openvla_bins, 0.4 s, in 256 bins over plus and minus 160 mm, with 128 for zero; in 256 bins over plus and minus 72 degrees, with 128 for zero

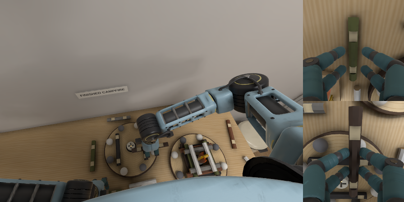R -6 202 613, 1 55 84, 21 82 -54, 12, tips 18 -13 131, 19 16 131, -19 15 131, -19 -14 130. L -195 368 546, 0 55 84, -15 -83 54, 26, tips 18 21 131, 19 -21 131, -19 -21 131, -19 21 131. Base. Camera 1463, 0 -55 -84

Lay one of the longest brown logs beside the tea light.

81 153 124 128 128 128 0 128 128 128 128 128 128 128 128 128 128 128 128 127 128 128 128 128 128 58 128 128 128 128 128 128 128 128 128 128 128 128 128 128 128
